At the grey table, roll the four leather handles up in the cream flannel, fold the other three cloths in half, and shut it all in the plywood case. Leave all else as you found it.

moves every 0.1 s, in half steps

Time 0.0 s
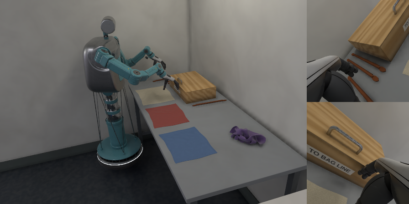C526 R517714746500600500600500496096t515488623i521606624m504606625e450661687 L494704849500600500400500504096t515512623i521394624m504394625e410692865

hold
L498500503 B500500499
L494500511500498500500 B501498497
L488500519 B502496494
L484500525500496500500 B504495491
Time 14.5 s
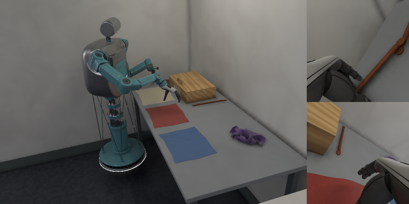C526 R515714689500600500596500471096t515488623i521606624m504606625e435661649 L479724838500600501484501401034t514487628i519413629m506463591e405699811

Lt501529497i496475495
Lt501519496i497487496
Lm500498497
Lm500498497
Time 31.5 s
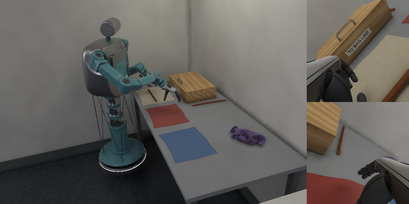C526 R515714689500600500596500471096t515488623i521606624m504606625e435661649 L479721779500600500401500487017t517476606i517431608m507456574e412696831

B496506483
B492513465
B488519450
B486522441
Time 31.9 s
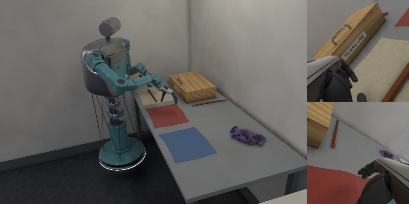C526 R507714683500600500593500462096t515488623i521606624m504606625e423661651 L479721776500600500400500497017t517476606i517431608m507456574e418696835

B486523439
B487522443
B489518452
B493512467
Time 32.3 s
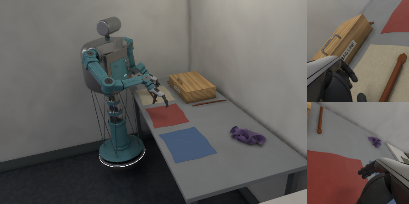C526 R491714675500600500585500447096t515488623i521606624m504606625e402661657 L480721771500600500401500514017t517476606i517431608m507456574e429696839

B497505485
hold
hold
hold
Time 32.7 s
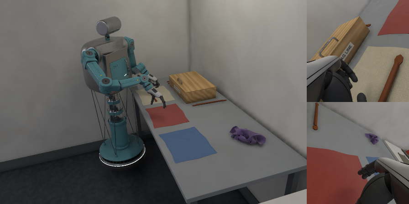C526 R488714673500600500583500444096t515488623i521606624m504606625e400661658 L480721769500600500401500517017t517476606i517431608m507456574e431696839

hold
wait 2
L502500501
L505502506503502502500
L512506514506504505500e500500497
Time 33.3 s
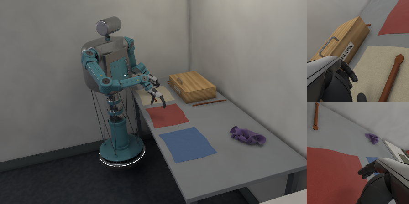C526 R488714673500600500583500444096t515488623i521606624m504606625e400661658 L480721770500600501402499517017t517476606i517431608m507456574e432695839

L520508523510506507500e495502496
L526510529511508508500e497502498
L531512538514510511500e500500497
L536512549515514514500e498500496
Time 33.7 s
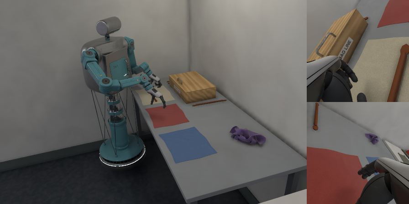C526 R488714673500600500583500444096t515488623i521606624m504606625e400661658 L485723776493599509403491523017t517476606i517431608m507456574e431696839

L537510558514516515500e497502498
L535508564512518517500e497502498
L536506569510522517500e497500498
L534504575505524516500e496500499
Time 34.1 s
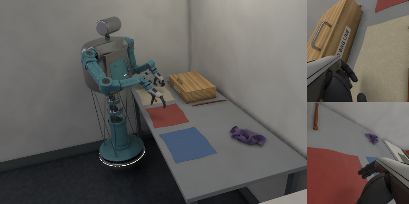C526 R488714673500600500583500444096t515488623i521606624m504606625e400661658 L492725790483597520409477535017t517476606i517431608m507456574e430696838

L530500580501524516500e493500500
L526496582496526512500e493500500
L522492584492528507500e493500500
L518490583489528502500e490502500
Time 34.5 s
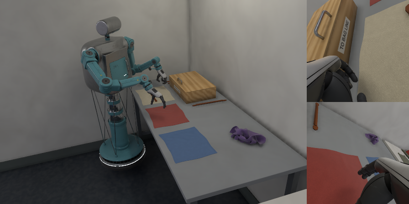C526 R488714673500600500583500444096t515488623i521606624m504606625e400661658 L498724808478596520420471552017t517476606i517431608m507456574e429696838

L513486582487526498500e490500500
L508484579488526493500e490498500
L504482575487524488500e490498500
L502482571486522485500e489500502
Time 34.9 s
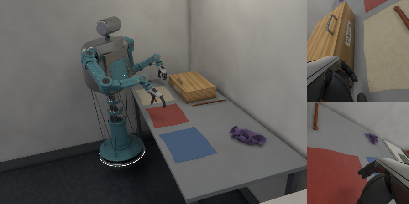C526 R488714673500600500583500444096t515488623i521606624m504606625e400661658 L500721824487598513430481569017t517476606i517431608m507456574e426696838

L499482564489518484500e489500502
L495482556492516481500e490500500
L494484548493512482500e490500500
L497486538496508485500e493500500
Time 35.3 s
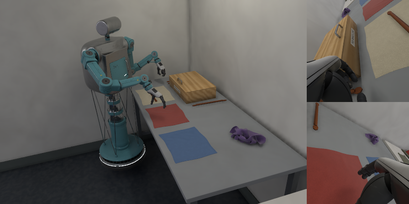C526 R488714673500600500583500444096t515488623i521606624m504606625e400661658 L500717836501600507437495578017t517476606i517431608m507456574e424696839

L497490528498506489500e496498499
L498494516498504493500e497500500
L500498507500502497500e499500502
hold
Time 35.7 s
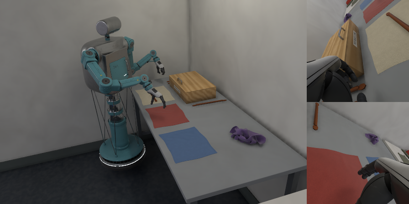C526 R488714673500600500583500444096t515488623i521606624m504606625e400661658 L499716840507600505440500580017t517476606i517431608m507456574e423696839

hold
L518502506501506498500e512492524
L540504513501512498500e526484545
L561506518502516497500e551480546
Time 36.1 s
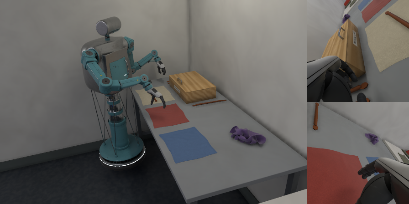C526 R488714673500600500583500444096t515488623i521606624m504606625e400661658 L503716841508600506443500582017t517476606i517431608m507456574e426694843

L574506521501518496500
L578506523502520494500
L579508524504522495500
L579508524504522495500
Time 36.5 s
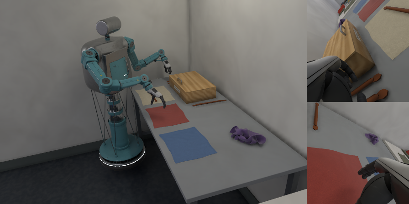C526 R488714673500600500583500444096t515488623i521606624m504606625e400661658 L520718846512599505456500590017t517476606i517431608m507456574e441689851

L579508524502520494500
L579512522502518494500
L576518522504516495500
L568532519502512497500
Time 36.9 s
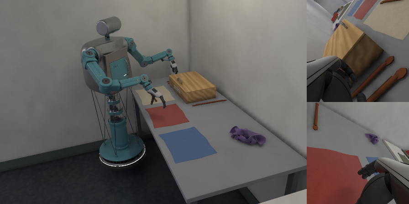C526 R488714673500600500583500444096t515488623i521606624m504606625e400661658 L537721851515599505469500595017t517476606i517431608m507456574e458681854

L559546514501506498500
L543544510501502498500
L526530505
L510516503
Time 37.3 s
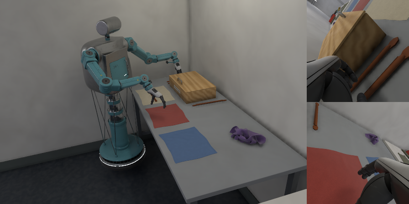C526 R488714673500600500583500444096t515488623i521606624m504606625e400661658 L546729854516599505472500596017t517476606i517431608m507456574e470675852

L504506501
hold
hold
hold
L500506500
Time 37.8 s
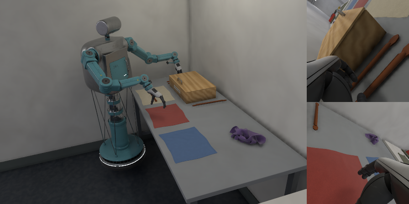C526 R488714673500600500583500444096t515488623i521606624m504606625e400661658 L547730854517598505472500596017t517476606i517431608m507456574e470675852

L503512500
L504518501
L506520502
L506522502
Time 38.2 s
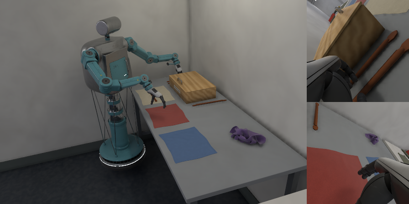C526 R488714673500600500583500444096t515488623i521606624m504606625e400661658 L548734854516599505472500596017t517476606i517431608m507456574e472674851

L507524500
L507524500
L504522501
L500516500
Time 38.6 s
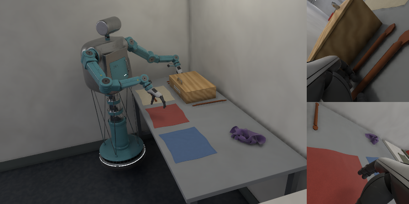C526 R488714673500600500583500444096t515488623i521606624m504606625e400661658 L549739854517598505472500596017t517476606i517431608m507456574e476672850

L500510500
hold
L500502500
hold
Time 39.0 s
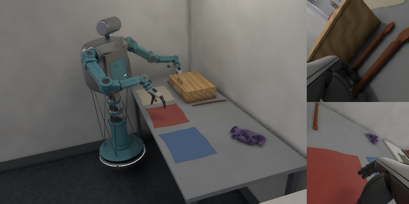C526 R488714673500600500583500444096t515488623i521606624m504606625e400661658 L549740854517598505472500596017t517476606i517431608m507456574e476671849

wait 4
L500502500
hold
L502502501i500499500
hold
hold
hold
Lt500495500i500504500
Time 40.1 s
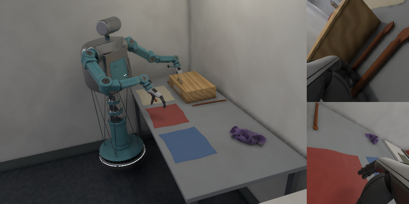C526 R488714673500600500583500444096t515488623i521606624m504606625e400661658 L549740854517598505472500596017t517476606i517431607m507456574e477671849

hold
Lt501496500i501504500
Lt501498500i501504500
Li500504500
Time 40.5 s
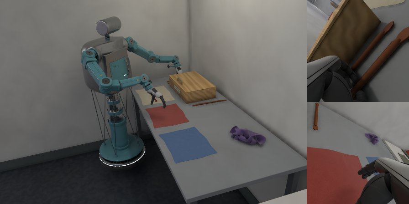C526 R488714673500600500583500444096t515488623i521606624m504606625e400661658 L549740854517598505472500596010t518471606i518435607m507456574e477671849

Lt500498500i500504501
Lt500497500i500504501
Lt500497500i501504501
Lt500497500i501505500
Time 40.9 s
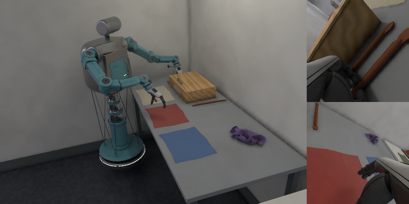C526 R488714673500600500583500444096t515488623i521606624m504606625e400661658 L549740854517598505472500596006t518469606i518440608m507456574e477671849

Lt500501500i500501500
Lt500498498i500502498m500500498
Li500502498m500500497
Lt500496499i500503499m500500497
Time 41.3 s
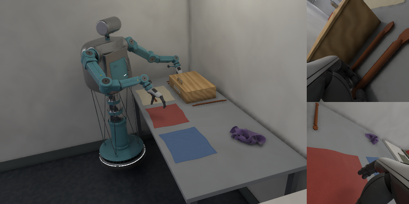C526 R488714673500600500583500444096t515488623i521606624m504606625e400661658 L549740854517598505472500596004t518468606i518441607m507456573e477671849

Lm500500497
L500502500m500500497
Lm500500497
L500502500m500500497
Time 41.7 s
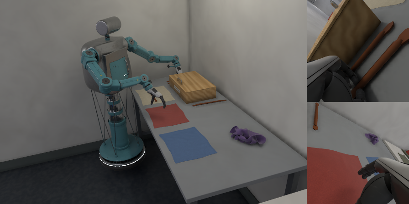C526 R488714673500600500583500444096t515488623i521606624m504606625e400661658 L549740854517598505472500596004t518467606i518441608m507456569e477671849

hold
Lm500500497
hold
hold
L500496500
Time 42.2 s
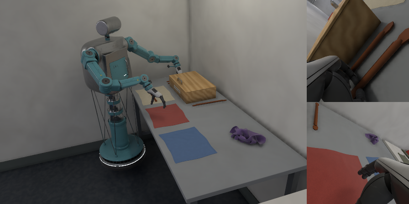C526 R488714673500600500583500444096t515488623i521606624m504606625e400661658 L549740854517598505472500596004t518467606i518441608m507456565e477671849

L500490500
L500486500
L500484500m500499499
L500484500t500499499i500502499m500499500
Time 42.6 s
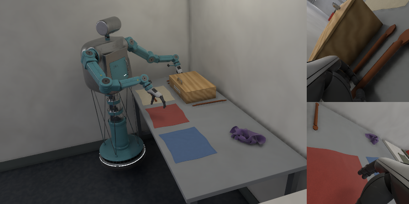C526 R488714673500600500583500444096t515488623i521606624m504606625e400661658 L549737854517598505472500596004t518467607i518441608m507456565e475672850

L500484500m500500502
L500484500
L500486500
L500486500
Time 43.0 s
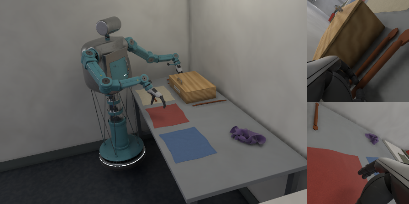C526 R488714673500600500583500444096t515488623i521606624m504606625e400661658 L549734854517598505472500596004t518467606i518440608m507456567e474673851

L500484500
hold
hold
hold
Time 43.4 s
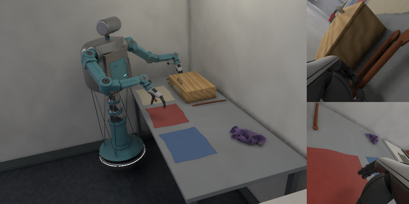C526 R488714673500600500583500444096t515488623i521606624m504606625e400661658 L549732854517598505472500596004t518467606i518440608m507456567e473673851

Le500496507
Le496488519
Le493482530
Le493478532
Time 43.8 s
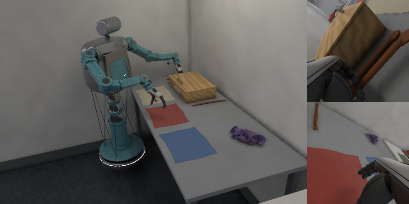C526 R488714673500600500583500444096t515488623i521606624m504606625e400661658 L549732854516598505472499596004t518467606i518440608m507456567e472671855

Le497476530
Le500474527
Le501472526
Le503472522
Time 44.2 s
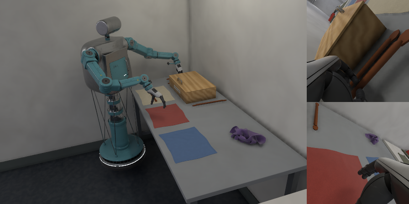C526 R488714673500600500583500444096t515488623i521606624m504606625e400661658 L549732854516598505472499596004t518467606i518440608m507456567e472665861

Le504472521
L488500499500498500500e487476530
L470498493498494499500
L446498485498490499500
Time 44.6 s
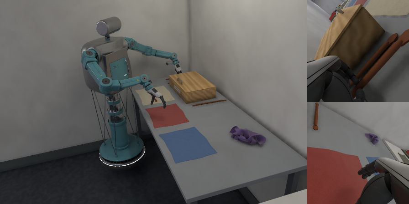C526 R488714673500600500583500444096t515488623i521606624m504606625e400661658 L545732853517598506469500595004t518467606i518440608m507456567e468660867

L430498483500486500500e417498550
L423498482500486500500
L422498481499484502500
L421498478499484502500i501503499
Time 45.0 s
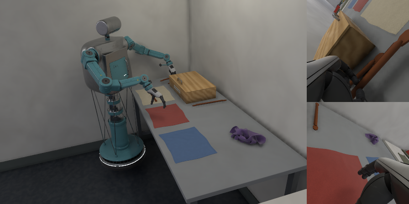C526 R488714673500600500583500444096t515488623i521606624m504606625e400661658 L529731849515598508458499591004t518467606i518440608m507456567e451659877

L422500477500482500500t501498499
L424500471500478500500t501497498i501505498m500500499
R498496506 L496498499500500500500 B500500500
L497498498500500500500m500500498
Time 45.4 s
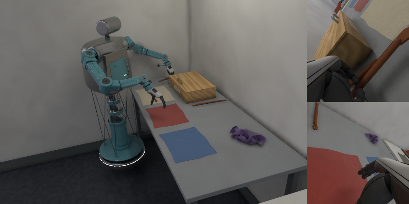C526 R488714673500600500583500444096t515488623i521606624m504606625e400661658 L526731847515598508457499590004t518467606i518441608m507456566e446658879

hold
hold
L499502502
Lt499498499i500503499e495516494
Lm500500502e483544480
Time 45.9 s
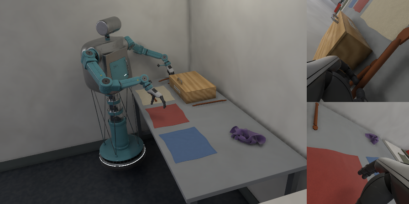C526 R488714673500600500583500444096t515488623i521606624m504606625e400661658 L526731847515598508457499590004t518467606i518441608m507456565e446658879

hold
Lm500500502
hold
hold
hold
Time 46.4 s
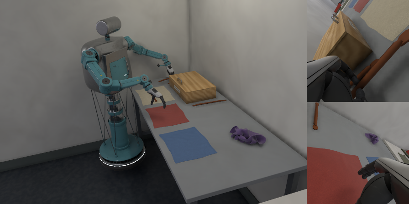C526 R488715673500600500583500444096t515488623i521606624m504606625e400661658 L526731847515599508457499590004t518467606i518441608m507456567e446658879

hold
B505496505
B516488515
B528480525
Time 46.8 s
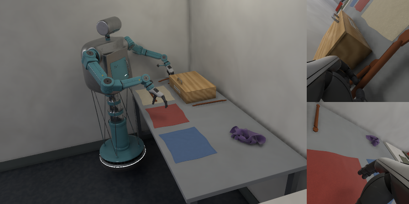C526 R493714672500600500585500447096t515488623i521606624m504606625e403661655 L525732847515599508454500589004t518467606i518441608m507456567e445658876

B534475529
B532477527
B522484520
B508494508
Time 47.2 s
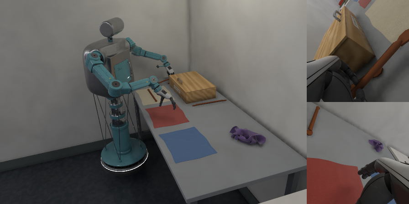C526 R506715665500600500588500453096t515488623i521606624m504606625e418661642 L525731842514598510448499585004t518467606i518441608m507456567e442658866

hold
hold
hold
hold
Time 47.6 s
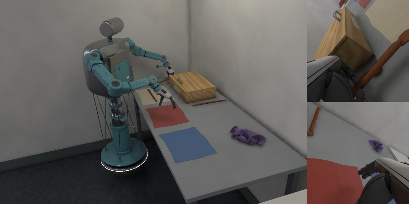C526 R505714666500600500588500453096t515488623i521606624m504606625e418661642 L525731843514599509448499585004t518467606i518441608m507456567e442658866

hold
hold
R500500500
hold
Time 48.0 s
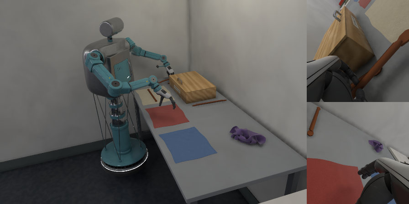C526 R505714666500600500588500453096t515488623i521606624m504606625e418661642 L525731843514599509448499585004t518467606i518441608m507456567e442658866

hold
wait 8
L495502496
L486502489e484508498
L473504480500498500500e469518494
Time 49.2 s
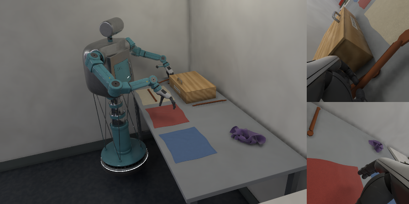C526 R505714666500600500588500453096t515488623i521606624m504606625e418661642 L523732841514598509448499585004t518467606i518441608m507456567e441659866

L460504470500496500500t501499500i501504498m500500501e451528488
L449500464500492500500e436536482
L444496465500490500500e425540474
L440492470500486500500e418544463
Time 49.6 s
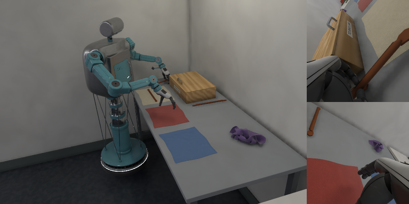C526 R505714666500600500588500453096t515488623i521606624m504606625e418661642 L512732834514598511443499582004t519468607i518441608m507456568e428666862

L438486476498484499500e415546454
L438482486500480500500e414542445
L440480497500476500500e417536438
L442478504500472500500t499497498e421530436
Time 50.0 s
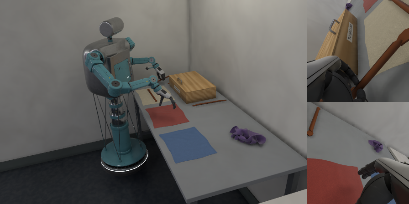C526 R505714666500600500588500453096t515488623i521606624m504606625e418660642 L499728832513598512430500572004t519468607i519441608m507456568e409675851

L444478508499472502500e430522437
L449478512499474502500m500500499e440514443
L456480512500478500500t500497498i500504498m500500498e450508450
L464486511500482500500e462504461
